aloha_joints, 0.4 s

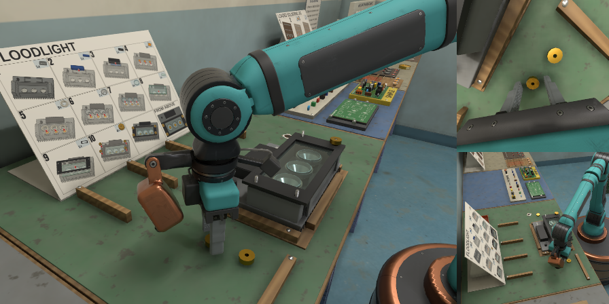R joints -63 16 94 0 69 -2, 396 660 22, 0 0 -100, -91 42 0, 44. Camera 86 911 388, 66 -59 -47, -65 -76 4
[-1.100, 0.280, 1.649, 0.001, 1.210, -0.042, 0.40]

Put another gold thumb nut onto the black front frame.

[-1.100, 0.283, 1.659, 0.002, 1.197, -0.042, 0.40]
